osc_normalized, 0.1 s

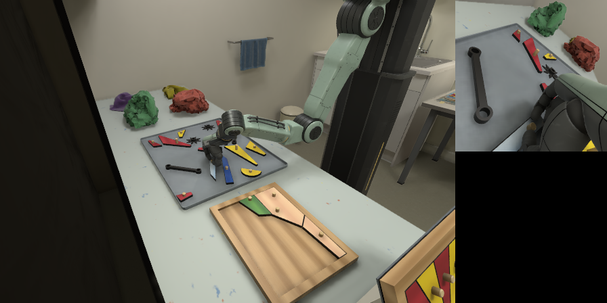R 577 -182 10, 0 -3 -100, -1 -100 3, 9, tips 23 36 128, 24 77 130, 8 52 90, -13 48 79. Base. Camera 940 547 566, -44 -73 -53, -85 52 -2

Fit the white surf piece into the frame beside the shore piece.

[0.000, 0.000, 0.000, 0.000, 0.000, 0.000, 0.95, 0.000, 0.000, 0.000, 0.000, 0.000, 0.000, 0.000, 0.000, 0.000, 0.000, 0.000, 0.000, 0.000, 0.000, 0.000]
